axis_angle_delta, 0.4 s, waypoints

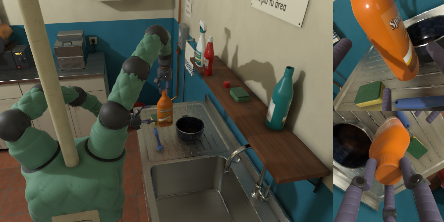R 537 -475 1220, 0 0 -100, 15 99 0, 38. L 523 -391 1066, 25 -97 0, -97 -25 0, 102. Camera -785 -225 1970, 82 -16 -55, -19 -98 0

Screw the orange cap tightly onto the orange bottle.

right position: -2.0 5.3 -0.6; rotation: 0.00 0.00 1.00 10.3; gripper: 2.1
left position: 0.0 0.0 0.0
